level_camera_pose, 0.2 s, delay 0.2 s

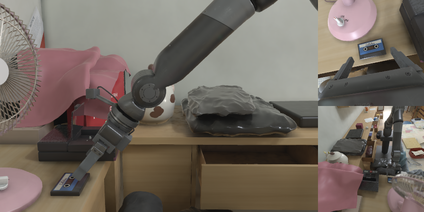R -167 272 665, -64 77 1, 2 0 100, 110. Camera 329, 0 21 98, 100 0 0
R458568416436577501502500600110

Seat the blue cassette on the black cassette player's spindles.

R455575417
